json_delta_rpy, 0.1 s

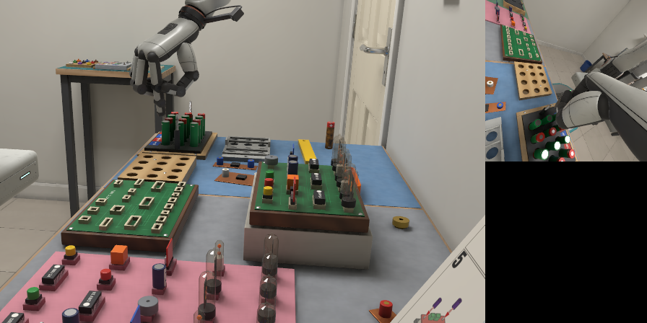R 507 154 105, -1 -1 -100, -71 -71 1, 0, tips 50 84 123, 24 81 181, 8 65 124, -15 60 122, -39 63 121. Base. Camera 769 -942 338, -8 95 -31, 100 9 4

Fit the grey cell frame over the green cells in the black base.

{"arm": {"middle": {"middle_x": -0.1, "middle_y": -0.5, "middle_z": -1.4}}}
